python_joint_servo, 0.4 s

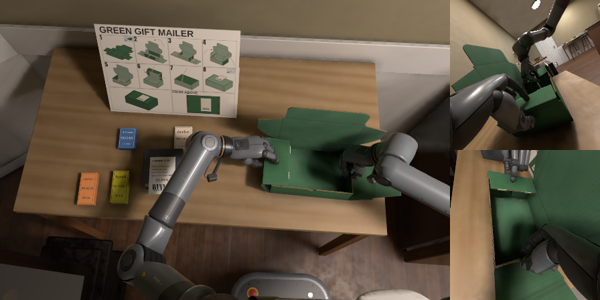R joints 38 62 -54 118 69 -65 17, 478 -143 56, -32 -10 -94, 68 67 -31, 0, tips 14 41 123, 24 51 123, 6 45 64, -13 41 53. L joints 21 47 -25 97 116 -63 -65, 509 106 78, -5 -55 -83, -16 83 -54, 19, tips 17 -22 123, 26 -71 124, 6 -44 74, -13 -40 66. Torso joints 662. Base. Camera 124 204 1213, 35 2 -94, 3 -100 -2
right.servo_j([0.659, 1.083, -0.942, 2.054, 1.197, -1.139, 0.304])
right.gripper.move(0.000)
right.move_thumb(0.014, 0.041, 0.123)
right.move_index(0.024, 0.051, 0.123)
right.move_middle(0.006, 0.045, 0.064)
right.move_ring(-0.013, 0.041, 0.053)
left.servo_j([0.358, 0.819, -0.432, 1.692, 2.019, -1.096, -1.136])
left.gripper.move(0.019)
left.move_thumb(0.017, -0.022, 0.123)
left.move_index(0.026, -0.071, 0.124)
left.move_middle(0.006, -0.044, 0.074)
left.move_ring(-0.013, -0.040, 0.066)
torso.move(0.662)
base.move(0.000, 0.000, 0.000)

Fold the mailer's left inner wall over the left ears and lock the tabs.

right.servo_j([0.666, 1.065, -0.950, 2.011, 1.232, -1.148, 0.278])
right.move_thumb(0.018, 0.056, 0.117)
right.move_index(0.023, 0.040, 0.118)
right.move_ring(-0.013, 0.042, 0.056)
left.servo_j([0.474, 0.857, -0.599, 1.812, 1.767, -1.033, -0.926])
left.gripper.move(0.021)
left.move_thumb(0.017, -0.020, 0.123)
left.move_index(0.026, -0.072, 0.125)
left.move_middle(0.006, -0.044, 0.075)
left.move_ring(-0.013, -0.040, 0.067)
base.move(0.000, 0.000, 0.001)
